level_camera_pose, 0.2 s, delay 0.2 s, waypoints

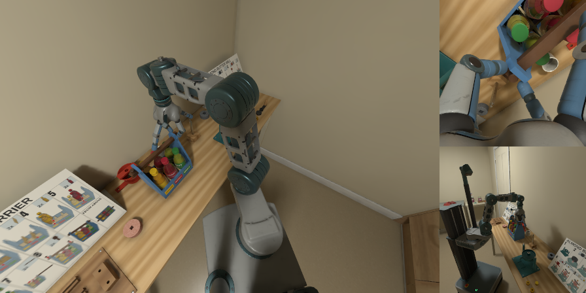R -205 490 454, 0 100 0, -84 0 55, 29, tips 0 -24 158, 114 0 146, 0 24 158, -115 0 146. Base. Camera 732, 0 80 60, 100 0 0
R449622363500600500416500555029t500500500i500500500m500500500r500500500 B500500500

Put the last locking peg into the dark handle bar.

R450612364500600501417500556032t500499500i508500493m500502500r491500493 B500500501
